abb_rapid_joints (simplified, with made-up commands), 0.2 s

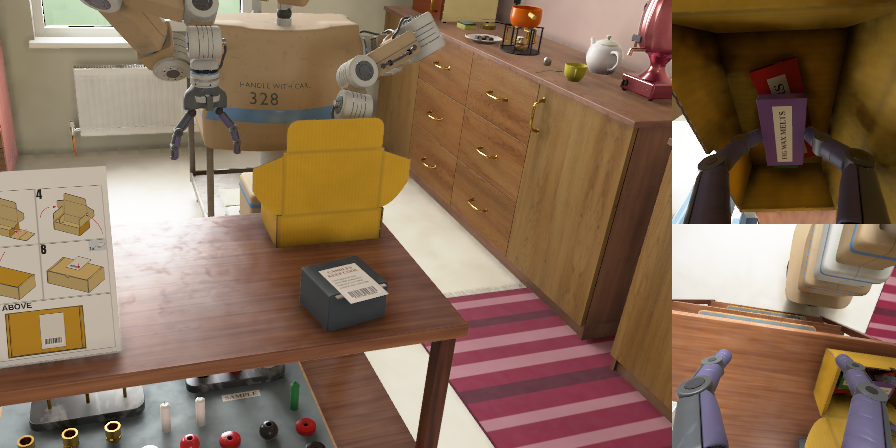R joints 144 34 -115 127 -69 36 84, 312 -239 960, 0 0 -100, -11 99 0, 122, tips 0 -70 146, 0 69 147. L joints 117 -2 -117 82 -51 27 1, 420 5 852, 0 -22 -98, 100 1 0, 43, tips 0 30 146, 0 -30 146. Torso joints 389. Base. Camera 1732 -436 1497, -84 30 -44, 31 95 6
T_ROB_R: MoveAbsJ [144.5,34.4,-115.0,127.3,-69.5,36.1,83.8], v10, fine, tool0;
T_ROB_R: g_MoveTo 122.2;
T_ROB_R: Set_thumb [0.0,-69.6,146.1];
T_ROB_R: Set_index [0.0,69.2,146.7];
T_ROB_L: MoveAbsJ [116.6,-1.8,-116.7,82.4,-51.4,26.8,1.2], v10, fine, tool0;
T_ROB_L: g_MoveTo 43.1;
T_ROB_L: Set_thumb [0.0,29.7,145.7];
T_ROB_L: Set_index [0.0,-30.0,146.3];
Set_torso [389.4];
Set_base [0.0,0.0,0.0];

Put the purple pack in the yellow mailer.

T_ROB_R: g_MoveTo 122.0;
T_ROB_R: Set_thumb [0.0,-70.2,146.2];
T_ROB_R: Set_index [0.0,69.4,146.7];
T_ROB_L: MoveAbsJ [116.5,-1.7,-116.7,82.6,-51.4,26.6,1.2], v10, fine, tool0;
T_ROB_L: g_MoveTo 28.1;
T_ROB_L: Set_thumb [0.0,20.8,143.8];
T_ROB_L: Set_index [0.0,-17.3,143.5];
Set_base [0.0,-0.2,0.0];
